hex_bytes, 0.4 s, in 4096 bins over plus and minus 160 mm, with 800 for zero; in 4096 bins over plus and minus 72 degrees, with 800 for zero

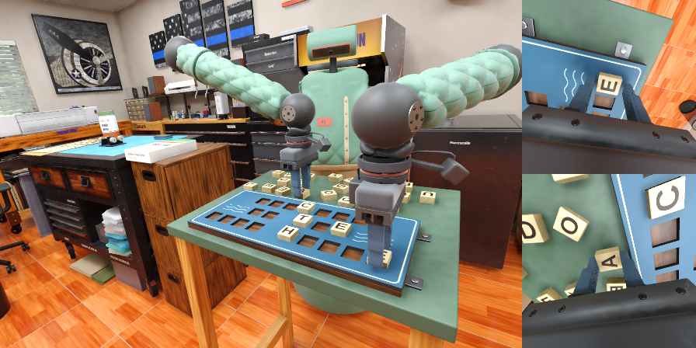R 85 267 674, 0 100 0, -66 0 -75, 35. L 165 258 365, 0 100 0, -58 0 -81, 46. Base. Camera 297, -3 30 95, 100 10 0

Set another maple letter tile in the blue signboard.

6F491D6988097F57EBC8076361F7647FD7FD8BB94E800800800
